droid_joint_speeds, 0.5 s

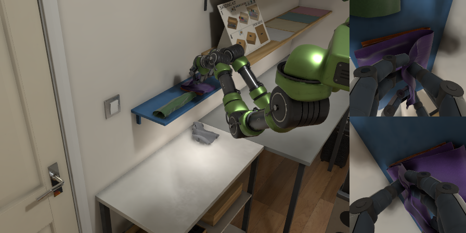R joints 6 30 103 -8 -64 -165, 751 -294 398, 51 -1 -86, -82 31 -48, 0, tips 0 -10 146, 12 4 148, -12 7 148. L joints -37 46 74 -27 -54 -141, 741 -206 401, 46 -27 -85, 88 -1 48, 0, tips 0 7 147, 12 -7 148, -12 -6 148. Torso joints 715. Camera -189 1071 1093, 55 -67 -50, -76 -64 1

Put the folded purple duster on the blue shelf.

[0.03, -0.24, 0.17, 0.06, 0.17, -0.05, 1.00, 0.000, 0.000, 0.000, 0.000, 0.000, 0.000, 0.000, 0.000, 0.000, -0.09, -0.19, 0.15, -0.24, 0.03, 0.20, 1.00, 0.000, 0.000, 0.000, 0.000, 0.000, 0.000, 0.000, 0.000, 0.000, 0.000]
